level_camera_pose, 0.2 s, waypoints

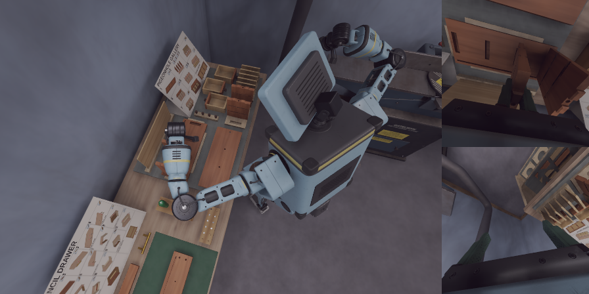R 448 868 871, -24 91 35, -84 -1 -54, 110. L -249 981 408, -20 98 6, -28 0 -96, 16. Base. Camera 1182, -3 92 38, 100 3 0
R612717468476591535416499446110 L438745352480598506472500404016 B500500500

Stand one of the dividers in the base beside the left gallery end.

L438746352480598506472500404000
